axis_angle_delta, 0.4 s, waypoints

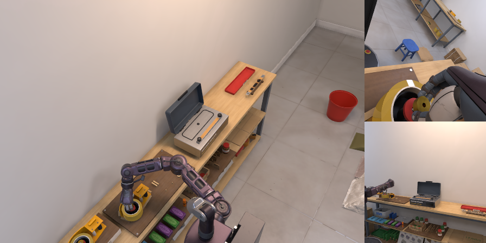R 505 1 873, 0 -1 -100, -50 87 -1, 20, tips 13 22 104, 20 53 105, 5 55 105, -8 36 47, -18 35 43. Base. Camera -246 536 2390, 41 -56 -72, -82 -56 -3

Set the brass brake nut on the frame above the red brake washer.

position: 0.0 0.0 -0.9; rotation: -0.03 1.00 -0.06 0.6; gripper: 0.5; thumb: 0.0 1.5 -0.4; index: 0.0 -0.5 -0.1; middle: -0.1 -1.0 -0.3; ring: 0.0 0.0 0.0; little: 0.0 0.0 0.0
base: 0.0 0.0 0.0
